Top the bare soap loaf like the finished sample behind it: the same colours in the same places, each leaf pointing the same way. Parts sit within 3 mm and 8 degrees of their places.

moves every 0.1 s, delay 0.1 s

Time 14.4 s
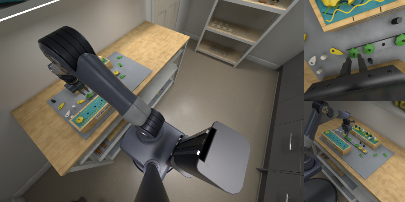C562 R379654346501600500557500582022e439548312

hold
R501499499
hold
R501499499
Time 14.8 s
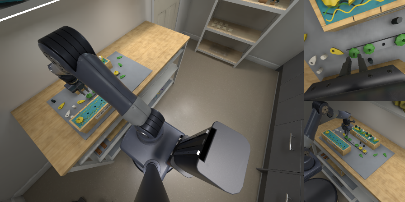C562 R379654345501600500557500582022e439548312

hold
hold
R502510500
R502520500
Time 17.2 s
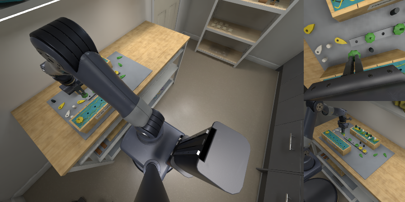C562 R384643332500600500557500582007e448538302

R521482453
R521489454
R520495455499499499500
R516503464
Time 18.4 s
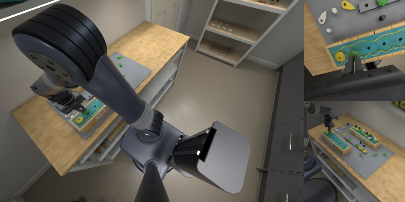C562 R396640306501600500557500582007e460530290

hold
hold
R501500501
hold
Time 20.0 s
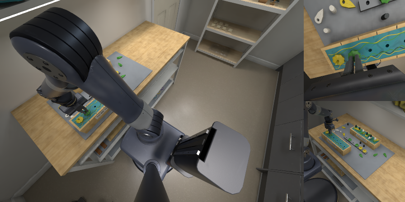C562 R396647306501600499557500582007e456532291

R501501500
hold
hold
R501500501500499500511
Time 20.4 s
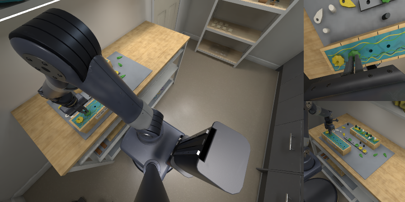C562 R395647306501600500557500582007e456532291

hold
hold
R501499500
R501498500
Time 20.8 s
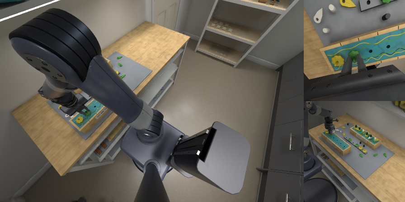C562 R396647306501600500556500583018e456532291

R501490500
R501479502
R503467512
R506462526500501501504
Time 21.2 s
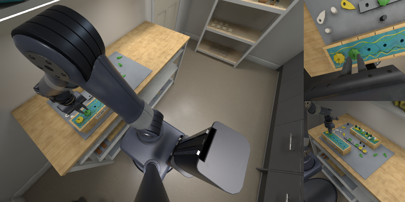C562 R396641307501600500556500583018e459531290

R509472544
R511485557
R512499563
R513507565
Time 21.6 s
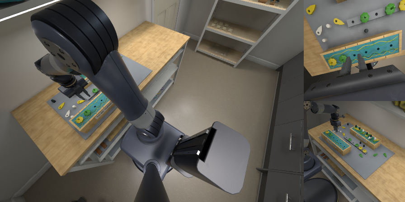C562 R400631330500600499557501582022e464530297

R513512564
R513514564501501499500
R513517563
R512520562
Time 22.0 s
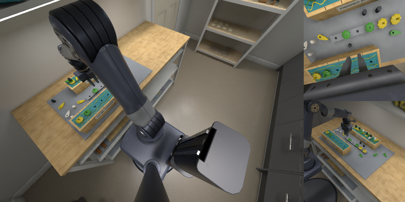C562 R404636354501600499557500582022e461533307

R512522561
R512524559
R510525553501501501500
R508525544
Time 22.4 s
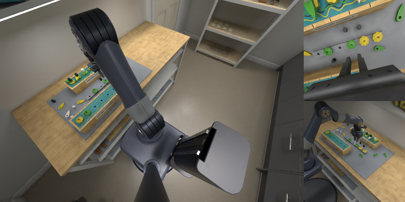C562 R409645380501600499558500582022e456543323

R506522529
R503518514
R501510505
hold
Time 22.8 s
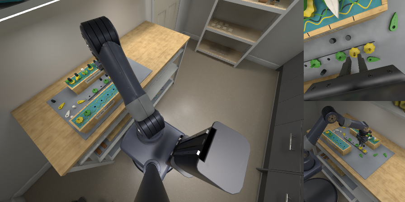C562 R411654391500600499558501581022e454551333

R501499500
hold
hold
hold
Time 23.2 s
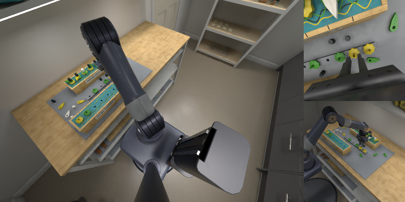C562 R411654391500600500558500581022e454551334

hold
R500499498
hold
R501499499
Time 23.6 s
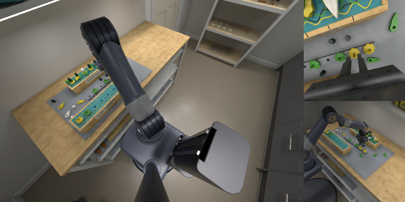C562 R411654391500600500558500581022e454551333

hold
hold
R501510499
R501520499500499500500
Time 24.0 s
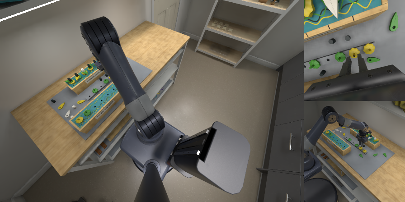C562 R411655391500600500558500581022e454551333

R501518499
R500509500500500500484
hold
hold
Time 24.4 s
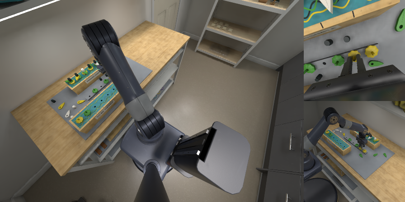C562 R411661391500600500558500582011e452554336

R501500499
R501498499
R501490499
R501480497
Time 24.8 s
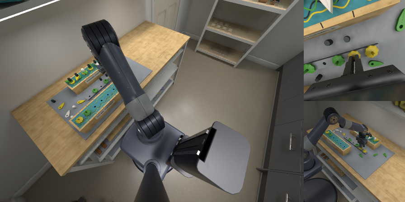C562 R411660391500600500558500582007e453553335

R499471485
R497467470
R496469457
R495475448
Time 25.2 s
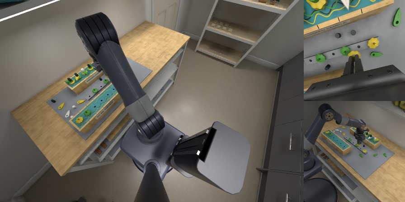C562 R410647379500600500558500582007e456544325

R494480443
R494483441
R495487441
R495489441499499500500
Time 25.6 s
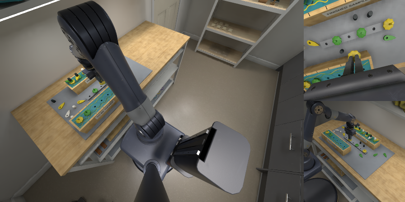C562 R407640355500600500558500582007e460534309

R494491441
R494494441
R494498443500500500500
R495501449
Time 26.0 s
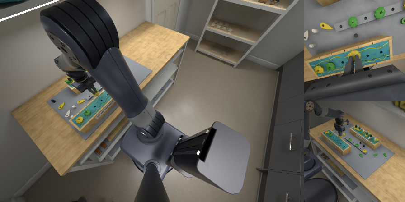C562 R405637332500600500557500582007e464530299

R496506461
R498510475
R499508488
hold
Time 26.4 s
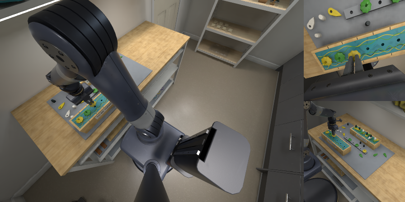C562 R404641317500600501557499582007e464529293

hold
hold
hold
hold
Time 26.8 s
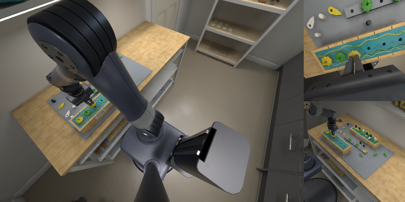C562 R403641317500600500557500582007e464529293

R501500501
hold
hold
hold
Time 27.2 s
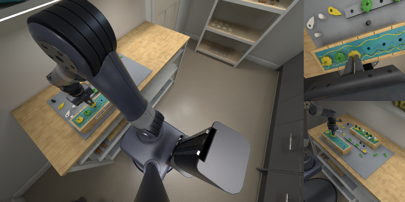C562 R404641318500600500557500582007e464529293

hold
hold
hold
R500504501
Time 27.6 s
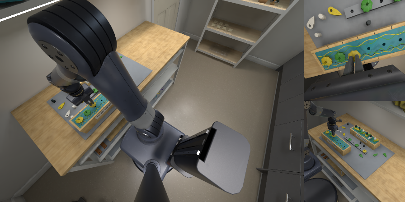C562 R404641318500600500557500582007e464529293

R500509501
R501510500
R501509500
R501508500
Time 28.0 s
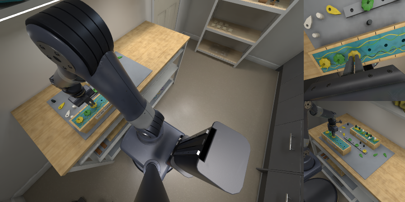C562 R403644318500600500557500582007e462530294

R501508500
hold
R501501500
hold
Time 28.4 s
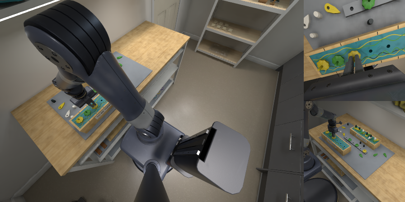C562 R403647318500600500557500582007e460531295

hold
R500500501500500500511
hold
R501500500
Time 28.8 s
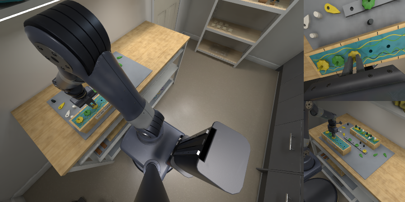C562 R403647318500600500557500582016e460531295

hold
R501494500
R501485500
R502473507
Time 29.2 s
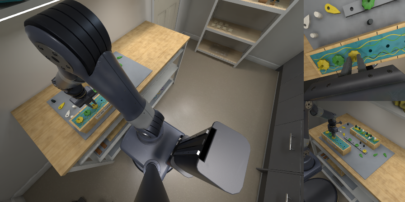C562 R404645318500600500557500582018e461530294

R504463519
R507465535500500500504
R510479550
R512493561
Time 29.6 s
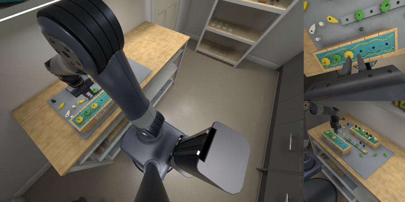C562 R405632329500600500557500582022e468528294

R513503564
R513509563500501500500
R513513564
R513516564
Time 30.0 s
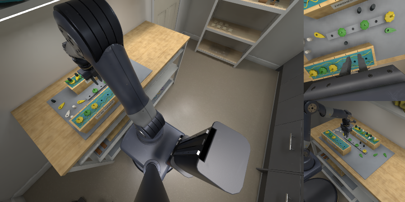C562 R410633356500600499557501582022e465531305

R512519562
R512521561
R512523561
R511524556
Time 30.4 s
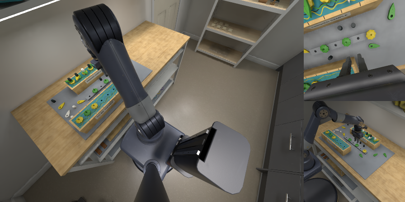C562 R415641382500600499558501582022e461540322

R510526549
R507524535
R504521521
R502513510
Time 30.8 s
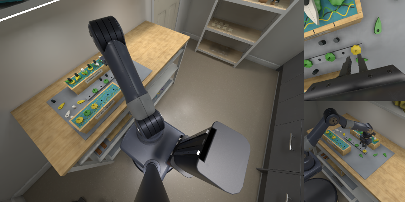C562 R419652401500600499558501582022e458552337

R501505503
hold
hold
hold
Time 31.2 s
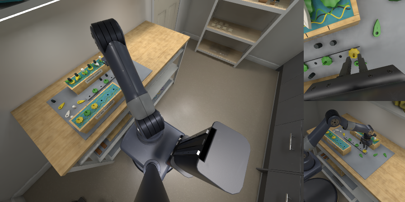C562 R419654403500600500557500582022e457555340

hold
R501499498
hold
hold
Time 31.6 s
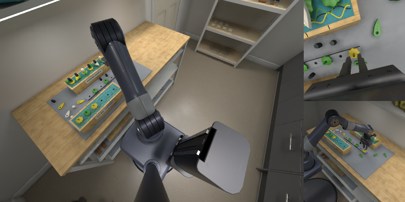C562 R419654402500600500557500582022e458554339

hold
R500511499
R500521499
R501518499
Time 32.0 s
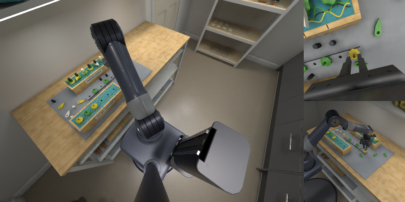C562 R419659402500600500557500582022e457556341

R501508499500500500484
hold
hold
hold
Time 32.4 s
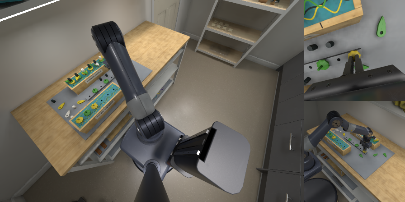C562 R419661402500600500557500582007e456557342

R501498499
R501490499
R500480497
R499471485
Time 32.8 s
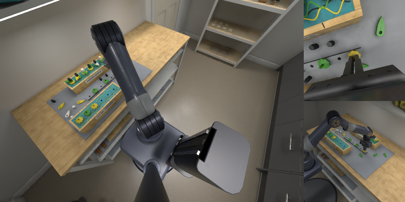C562 R419659402500600500557500582007e457557341

R497467470
R496469457
R495475448
R494480443
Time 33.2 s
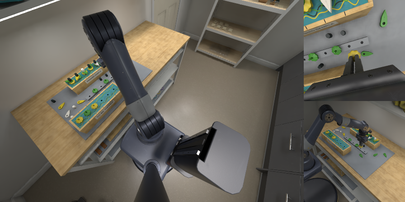C562 R417645385500600500558500582007e460543326

R494484442
R494486441
R494489441
R494492441
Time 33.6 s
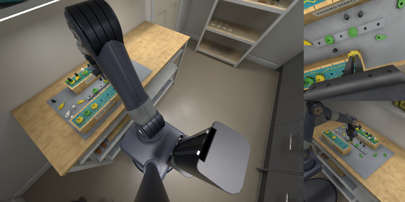C562 R415639363500600500557500582007e463535314

R494494441499499500500
R495497444
R495501450
R496506461
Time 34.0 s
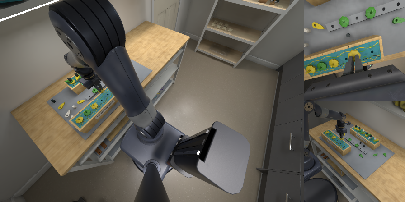C562 R412638336500600500557500582007e468529298

R497510474
R499507488
R500502497500500500500
R501500500
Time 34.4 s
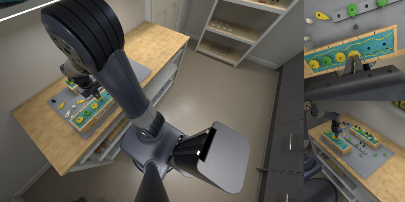C562 R411641329500600500557500582007e468528296

hold
hold
hold
R501500501
